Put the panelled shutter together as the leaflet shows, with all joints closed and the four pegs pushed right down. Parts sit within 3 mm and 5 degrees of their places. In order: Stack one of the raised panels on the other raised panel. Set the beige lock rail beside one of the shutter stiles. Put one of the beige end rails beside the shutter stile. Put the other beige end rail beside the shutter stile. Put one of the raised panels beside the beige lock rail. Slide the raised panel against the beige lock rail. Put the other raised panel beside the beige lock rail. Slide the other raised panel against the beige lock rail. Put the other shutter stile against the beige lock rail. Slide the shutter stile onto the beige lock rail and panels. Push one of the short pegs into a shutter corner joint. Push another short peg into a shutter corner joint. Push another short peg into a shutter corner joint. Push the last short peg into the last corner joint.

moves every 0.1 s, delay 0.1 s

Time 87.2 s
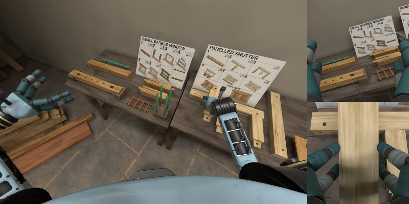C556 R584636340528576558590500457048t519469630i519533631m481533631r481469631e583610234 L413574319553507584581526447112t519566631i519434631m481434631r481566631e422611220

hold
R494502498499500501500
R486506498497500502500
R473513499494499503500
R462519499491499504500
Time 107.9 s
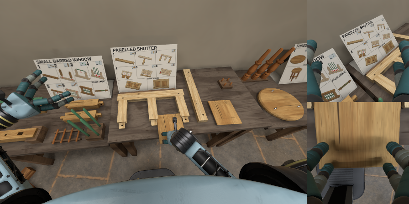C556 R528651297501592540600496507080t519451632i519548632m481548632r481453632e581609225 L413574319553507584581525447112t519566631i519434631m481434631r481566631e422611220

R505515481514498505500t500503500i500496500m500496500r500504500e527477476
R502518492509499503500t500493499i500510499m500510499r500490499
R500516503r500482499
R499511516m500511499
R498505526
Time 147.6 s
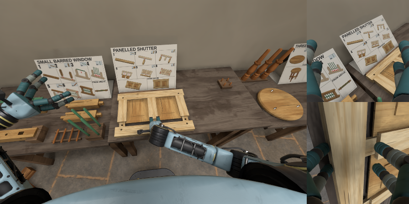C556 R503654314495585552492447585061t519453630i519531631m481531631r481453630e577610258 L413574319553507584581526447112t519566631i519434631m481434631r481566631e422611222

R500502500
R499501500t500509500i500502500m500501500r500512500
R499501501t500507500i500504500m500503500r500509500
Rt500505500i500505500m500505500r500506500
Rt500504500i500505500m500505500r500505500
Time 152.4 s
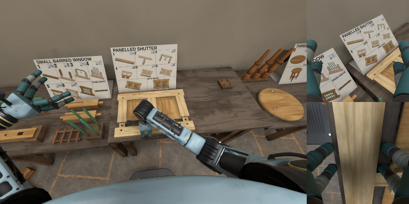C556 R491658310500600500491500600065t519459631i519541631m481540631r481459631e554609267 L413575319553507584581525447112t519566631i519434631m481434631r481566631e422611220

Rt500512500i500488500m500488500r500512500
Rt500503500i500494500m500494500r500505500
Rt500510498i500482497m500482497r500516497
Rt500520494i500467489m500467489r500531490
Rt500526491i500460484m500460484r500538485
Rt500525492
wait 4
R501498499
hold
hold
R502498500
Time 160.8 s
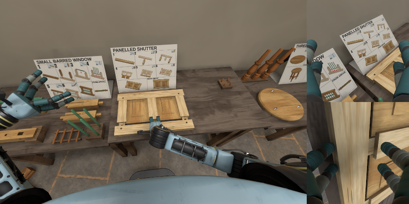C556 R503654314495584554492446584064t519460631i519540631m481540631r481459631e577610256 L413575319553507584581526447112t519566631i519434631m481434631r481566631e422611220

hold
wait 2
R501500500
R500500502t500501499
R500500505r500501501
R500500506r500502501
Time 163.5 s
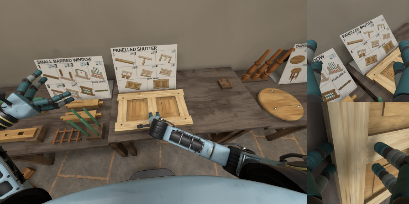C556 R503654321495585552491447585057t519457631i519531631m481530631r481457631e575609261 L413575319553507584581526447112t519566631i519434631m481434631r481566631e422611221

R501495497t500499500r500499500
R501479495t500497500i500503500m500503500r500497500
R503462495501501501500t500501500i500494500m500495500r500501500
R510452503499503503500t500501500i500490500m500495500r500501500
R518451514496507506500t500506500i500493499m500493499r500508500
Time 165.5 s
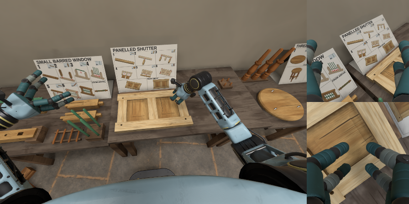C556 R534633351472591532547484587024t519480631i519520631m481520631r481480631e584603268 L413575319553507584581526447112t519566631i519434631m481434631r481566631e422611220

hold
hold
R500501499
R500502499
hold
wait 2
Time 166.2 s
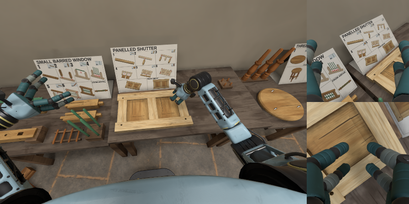C556 R534634351473591532547483587024t519480631i519521631m481521631r481480631e584603267 L413575319553507584581526447112t519566631i519434631m481434631r481566631e422611220

hold
B501495500
B503486500
B506475500
B509466500
B511458500
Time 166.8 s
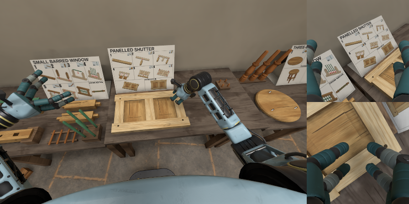C556 R535634351473591532547483587024t519480631i519521631m481521631r481480631e584603267 L414575319553507584581525447112t519566631i519434631m481434631r481566631e422611220

B513451500
B514444500
B515440500
B516437500
B517436500
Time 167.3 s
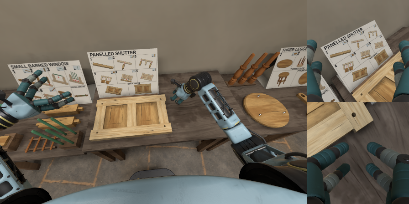C556 R534634351473591532547483587024t519480631i519521631m481521631r481480631e581603266 L413575319553507584581525447112t519566631i519434631m481434631r481566631e419611219

B517436500
B516438500
B515441500
B514446500
B512453500
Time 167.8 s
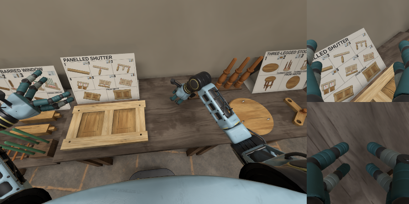C556 R534634351472591532547484587024t519480631i519521631m481521631r481480631e581603266 L413575319553507584581526447112t519566631i519434631m481434631r481566631e419611219

B510461500
B508469500
B506478500
B503489500
hold
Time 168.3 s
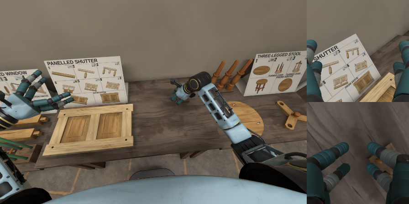C556 R533634350472591532547484587024t519480631i519521631m481521631r481480631e582603267 L413575319553507584581526447112t519566631i519434631m481434631r481566631e420611219

hold
hold
hold
hold
hold
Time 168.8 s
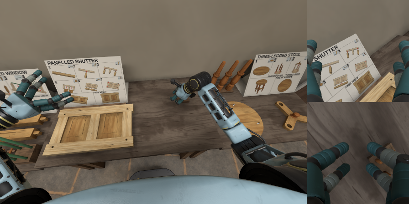C556 R534634351473591532547483587024t519480631i519521631m481521631r481480631e584603268 L413575319553507584581525447112t519566631i519434631m481434631r481566631e423611220

hold
hold
R503501502500501502500
R508504507499503504500
R516508514498506507500
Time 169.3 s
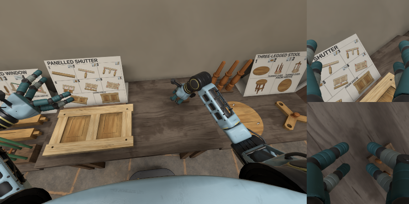C556 R535634351472590532548484586024t519480631i519521631m481521631r481480631e584603268 L413575319553507584581525447112t519566631i519434631m481434631r481566631e422611220

R522511520498509510500
R526513524498511513500
R527513525498511513500
R522511520498509511500
R516507514499507508500
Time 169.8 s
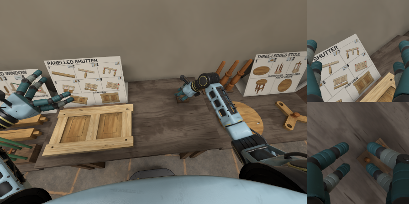C556 R544639360462586533560496580024t519480631i519521631m481521631r481480631e584603268 L413575319553507584581526447112t519566631i519434631m481434631r481566631e422611220

R509504508
hold
hold
hold
R499503500
R497508502
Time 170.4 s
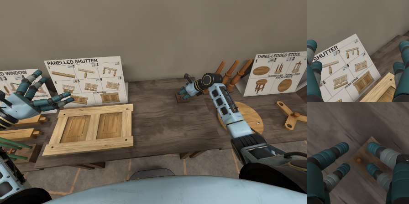C556 R547641363459584535564500577024t519480631i519521631m481521631r481480631e584602269 L413575319553507584581526447112t519566631i519434631m481434631r481566631e422611220

R496516504500501500500
R495522506
R497523504
R498519502
R500512499500500500500
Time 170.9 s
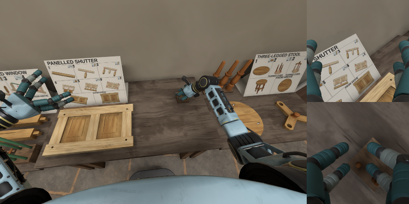C556 R545646365459584535565500576024t519480631i519521631m481521631r481480631e581603271 L413575319553507584581526447112t519566631i519434631m481434631r481566631e422611220

hold
hold
Rt500505500i500495500m500495500r500505500
hold
Rt500505500i500494500m500495500r500505500
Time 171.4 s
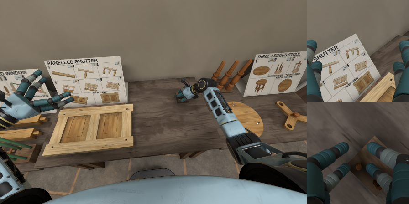C556 R545651365459585534565500576023t519481631i519520631m481520631r481480631e580603271 L413575319553507584581526447112t519566631i519434631m481434631r481566631e422611220

Rt500505500i500494500m500495500r500505500
Rt500505500i500495500m500495500r500505500
Rt500505500i500494500m500495500r500505500
Rt500505500i500494500m500495500r500505500
Rt500505500i500494500m500495500r500505500
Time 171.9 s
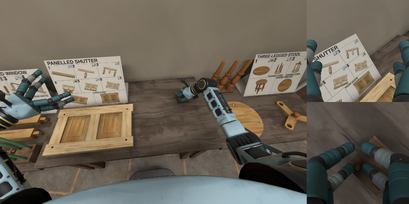C556 R545651365459585535565500576006t519489631i519512631m481512631r481488631e580603271 L413575319553507584581526447112t519566631i519434631m481434631r481566631e422611220

Rt500505500i500494500m500500499r500500499
Rt500502499i500496498m500495498r500506498
Rt500505497i500492495m500489495r500511495
Rt500501498i500497497m500494497r500506497
Rm500494498r500505498
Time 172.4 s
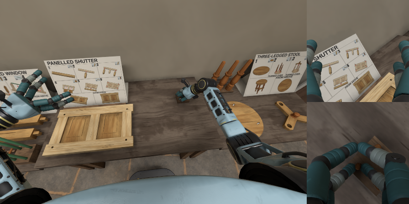C556 R545651365459585534565500576000t519493631i519506631m481511631r481490631e580603271 L413575319553507584581526447112t519566631i519434631m481434631r481566631e422611220

hold
hold
R500496500
R500491500
R500482500r500506498
R500473499
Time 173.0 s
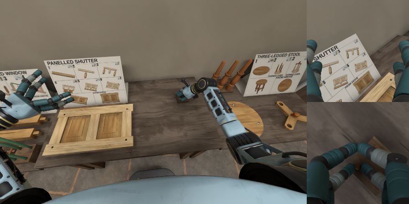C556 R545650365459584535565500576000t519493630i519506630m481511631r481489631e580603271 L413575319553507584581526447112t519566631i519434631m481434631r481566631e422611220

R497461497
R491455495500499500500
R473464488500497501500
R456479481500495501500
R443494475500493501500
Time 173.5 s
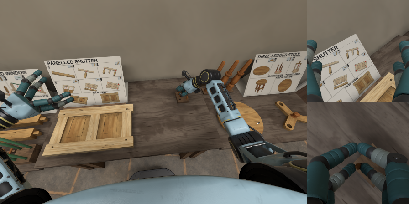C556 R542635364459584535564500577000t519493630i519506630m481511631r481489631e582602272 L413575319553507584581526447112t519566631i519434631m481434631r481566631e422611220

R438501473500493500500
R436504473500493500500
R436505473500493500500
R436505473500493501500
R437505472500493501500
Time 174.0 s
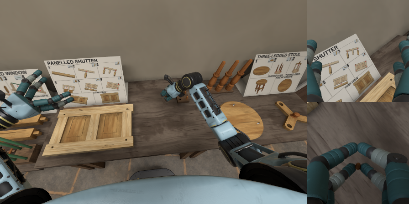C556 R516635354456585530556500583000t519493630i519506630m481511631r481489631e573605270 L413575319553507584581526447112t519566631i519434631m481434631r481566631e422611220

R437505472500493501500
R437505472500493500500
R439505473500493500500
R443504475500493500500
R454503480500494501500
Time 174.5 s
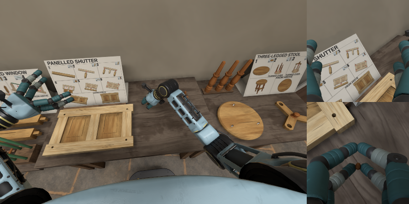C556 R489637343453585526548500588000t519493630i519506630m481511631r481489631e560607270 L413575319553507584581525447112t519566631i519434631m481434631r481566631e422611220

R468502485
R482501491500498501500
hold
hold
R501499499
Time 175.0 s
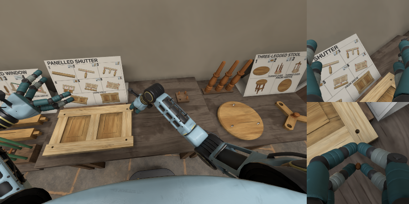C556 R475639338452584523543500590000t519493630i519506630m481511631r481489631e553607270 L413575319553507584581525447112t519566631i519434631m481434631r481566631e423611220

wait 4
R502499500
hold
hold
hold
R497499501
R492499503
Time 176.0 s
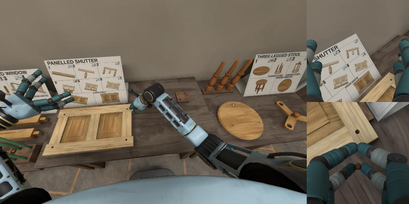C556 R475638338451584523543500590000t519493630i519506630m481511631r481489631e553607270 L413575319553507584581525447112t519566631i519434631m481434631r481566631e423611220

R484499506
R476500510
R470499512
R468500513
R469501512
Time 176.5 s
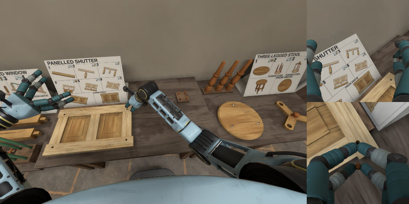C556 R468639341451584523543500590000t519493630i519506630m481511631r481489631e547604274 L413575319553507584581525447112t519566631i519434631m481434631r481566631e423611220

R474504511
R482509507
R491512503
R498509500
R501505499
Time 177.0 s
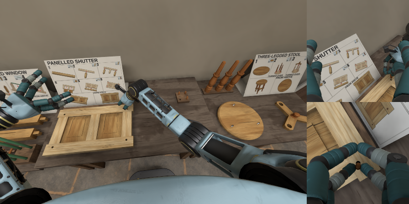C556 R458641346451584523543500590000t519493630i519506630m481511631r481489631e538598278 L413575319553507584581525447112t519566631i519434631m481434631r481566631e423611220

hold
hold
hold
hold
R500500499500499500500
R500501499
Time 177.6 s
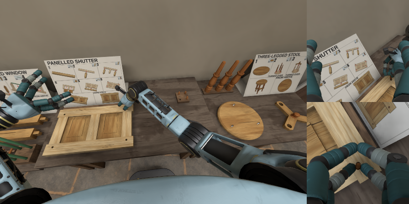C556 R458643346451584523543500590000t519493630i519506630m481511631r481489631e538599278 L413575319553507584581525447112t519566631i519434631m481434631r481566631e423611220

R500503500
R501505499
R501506499
R501506499
R501506499
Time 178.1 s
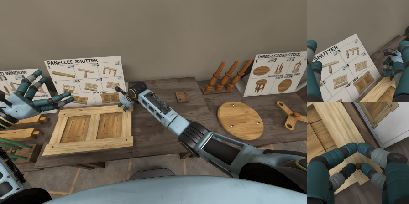C556 R457645346451584522542500591000t519493630i519506630m481511631r481489631e537598278 L413575319553507584581525447112t519566631i519434631m481434631r481566631e423611220

R501506499
R501506499
R501506499
R501505499
R501505499
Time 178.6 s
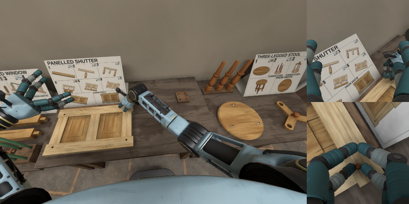C556 R457648346451584522542500591000t519493630i519506630m481511631r481489631e537598278 L413575319553507584581525447112t519566631i519434631m481434631r481566631e423611220

R501506499
R501506499
R501506499
R501505499
R501504499
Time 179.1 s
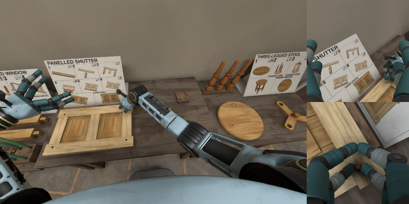C556 R457650346451584522542500591000t519493630i519506630m481511631r481489631e537598277 L413575319553507584581525447112t519566631i519434631m481434631r481566631e423611220

hold
hold
hold
R501499499
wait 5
Rt500501500i500499499m500496498r500504498
Rt500495500i500504500m500501499r500499499
Rt500490501i500510501m500506500r500494500
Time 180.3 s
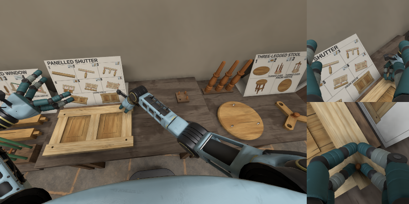C556 R458651346451584522542500591000t519493630i519507630m481511631r481489631e537598277 L413575319553507584581525447112t519566631i519434631m481434631r481566631e423611220

Rt500489501i500512501m500507500r500492500
Rm500507500r500493500
Rm500504500
Rr500498500
hold
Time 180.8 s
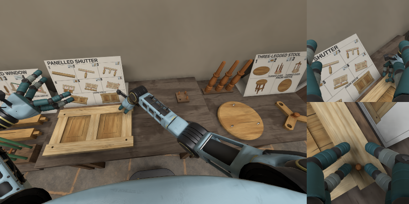C556 R458651346451584522542500591021t519481631i519519631m481519631r481481631e537598277 L413575319553507584581525447112t519566631i519434631m481434631r481566631e423611220

R501496499
R501489499
R503476500t500498500i500501500m500501500r500498500
R507462501
R519459503500501500500i500501500m500501500
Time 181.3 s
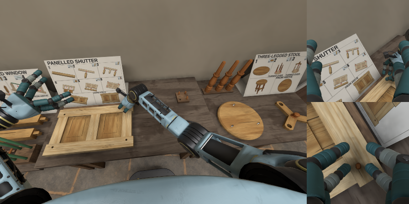C556 R458646346451584523542500591023t519480631i519520631m481519631r481480631e537599277 L413575319553507584581525447112t519566631i519434631m481434631r481566631e423611220

R536469507500503500500m500501500
R551482510499504500500
R561493511499504500500
R564499512500504500500
R565501512500504500500
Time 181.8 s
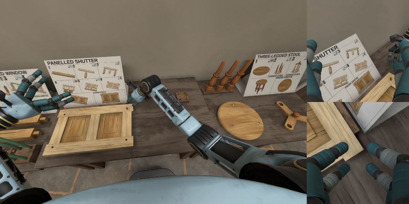C556 R475636349452584524546501589025t519479631i519520631m481520631r481479631e547602277 L413575319553507584581525447112t519566631i519434631m481434631r481566631e423611220

R565502512500504500500
R565502512500504499500
R565502512500504499500
R565501512500505499500e536500496
R565501512500505500500
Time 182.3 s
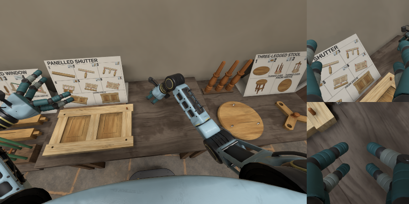C556 R502637354454584527551500586025t519479631i519520631m481521631r481479631e562605273 L413575319553507584581525447112t519566631i519434631m481434631r481566631e422611220

R564501512500505500500
R564501513500504500500
R564501512500504500500
R564501512500504500500
R564501512500505500500
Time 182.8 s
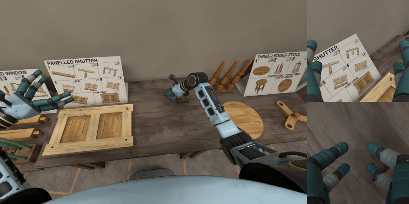C556 R529638359455584530557501582025t519479631i519520631m481521631r481479631e575604271 L413575319553507584581526447112t519566631i519434631m481434631r481566631e422611220

R563502512500505499500
R561503511500505499500
R552504509500504499500
R539506507500504500500
R524505504500503500500
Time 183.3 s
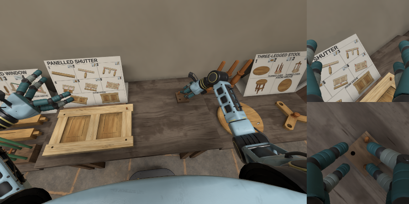C556 R554639364458584533562501578025t519479631i519520631m481521631r481479631e585601270 L413575319553507584581526447112t519566631i519434631m481434631r481566631e422611220

R512503502
R504501500
hold
hold
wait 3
R499499499
